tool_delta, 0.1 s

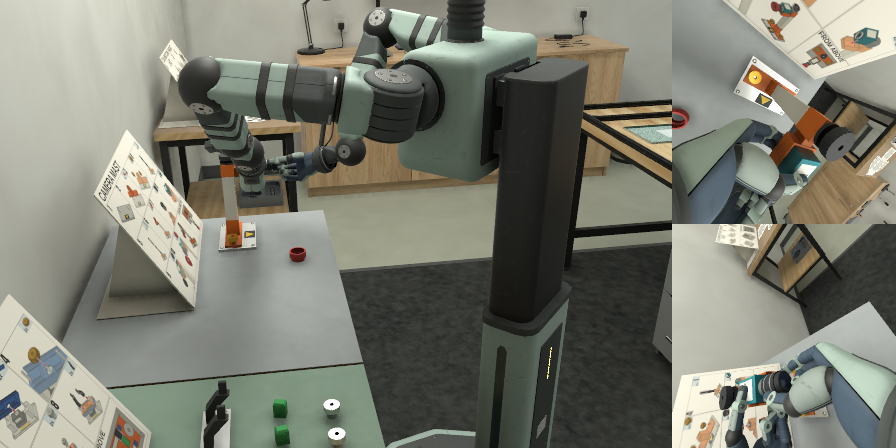R -167 526 1483, -99 -5 -11, -11 69 71, 12, tips 13 22 104, 13 57 105, 5 36 60, -8 34 53. L -217 529 1475, -4 0 100, 3 -100 0, 33, tips 12 -14 104, 20 -59 106, 4 -60 106, -8 -37 47. Base. Camera 710, -1 42 91, 100 3 0

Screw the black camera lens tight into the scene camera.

R499502499500501544488t501514496i502485496m500500498r500500498 L500500500500500500485t504465488i498519494m500517494r500500500 B500500500
